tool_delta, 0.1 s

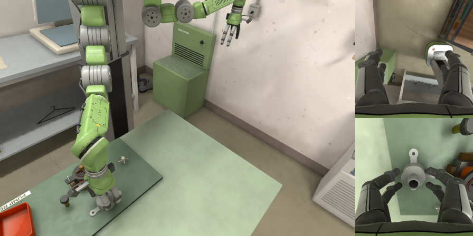R -191 690 371, -1 100 0, -75 0 66, 55, tips 19 -36 146, 18 35 146, -18 36 146, -18 -36 146. L 344 457 1258, 0 100 0, -52 0 -86, 126, tips 18 74 147, 18 -74 147, -18 -74 147, -18 74 147. Base. Camera 745, 5 65 75, 100 -8 0

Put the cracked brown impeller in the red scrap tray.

R500502478500500505509t500496501i500505501m500505501r500496501 L500500500500500500500 B500500500
